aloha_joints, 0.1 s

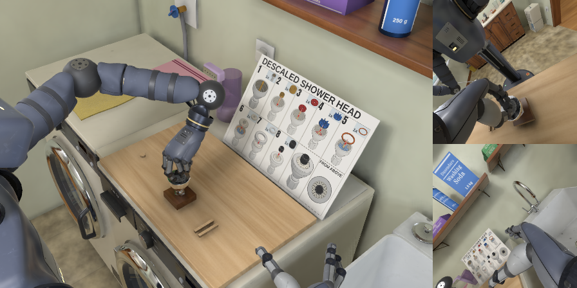R joints 16 23 34 140 63 -82 82, 457 -273 316, 50 86 -10, 86 -51 -7, 96, tips 15 -12 123, 21 106 124, 4 106 125, -13 107 122, -28 104 102. L joints 97 32 -103 75 128 -105 -125, 496 183 119, 0 0 -100, 98 19 0, 13, tips 16 -33 124, 23 -62 125, 6 -60 125, -10 -43 56, -22 -42 51. Torso joints 668. Camera 89 -569 930, 44 63 -64, 82 -57 0
[1.695, 0.553, -1.793, 1.309, 2.237, -1.827, -2.176, 0.14, 0.016, -0.033, 0.124, 0.023, -0.062, 0.125, 0.006, -0.060, 0.125, -0.010, -0.043, 0.056, -0.022, -0.042, 0.051, 0.272, 0.403, 0.599, 2.445, 1.106, -1.436, 1.426, 1.00, 0.015, -0.012, 0.123, 0.021, 0.106, 0.124, 0.004, 0.106, 0.125, -0.013, 0.107, 0.122, -0.028, 0.104, 0.102, 0.668]

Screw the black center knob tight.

[1.695, 0.551, -1.790, 1.309, 2.234, -1.833, -2.180, 0.14, 0.017, -0.032, 0.124, 0.023, -0.063, 0.125, 0.006, -0.061, 0.125, -0.010, -0.043, 0.055, -0.021, -0.042, 0.051, 0.272, 0.403, 0.599, 2.446, 1.105, -1.436, 1.426, 1.00, 0.015, -0.012, 0.123, 0.021, 0.106, 0.124, 0.004, 0.106, 0.125, -0.013, 0.107, 0.122, -0.028, 0.104, 0.102, 0.668]
